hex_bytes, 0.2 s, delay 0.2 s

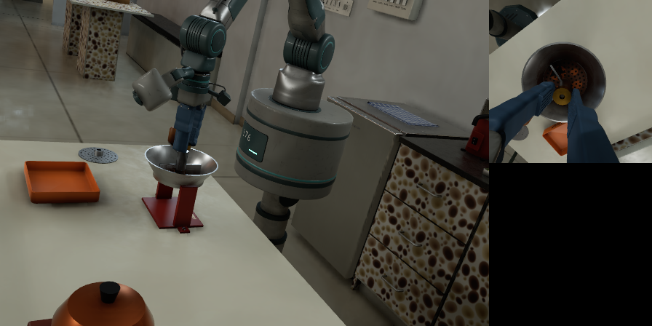R -56 400 1081, -1 100 0, -36 0 -93, 28. Camera 580, 8 35 93, 98 -22 0

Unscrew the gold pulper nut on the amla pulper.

84B7F27FE7FA805268FFE
